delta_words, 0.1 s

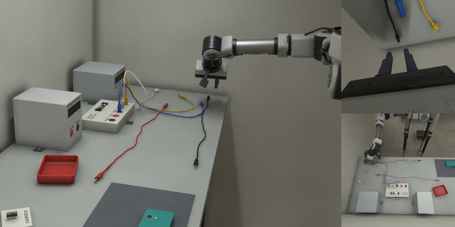R 178 456 1586, 10 75 66, -99 1 14, 30. Camera 524, 2 34 94, 100 -6 0

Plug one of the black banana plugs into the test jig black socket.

R down 5 away 1 tipaway 0
